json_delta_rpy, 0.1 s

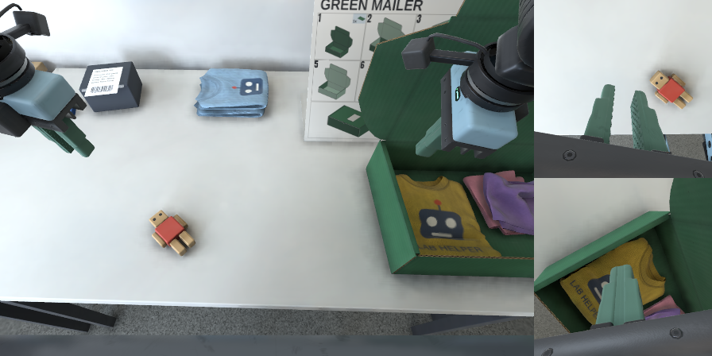R 464 -237 969, 20 1 -98, 95 -25 19, 0. L 467 284 970, 11 -1 -99, -26 -97 -2, 19. Base. Head 0 54. Camera 201 -1 1259, 58 0 -81, 0 -100 0

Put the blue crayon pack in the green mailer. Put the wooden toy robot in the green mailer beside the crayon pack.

{"base": {"forward": 2.3, "left": 17.9, "turn_left": 0.1}}
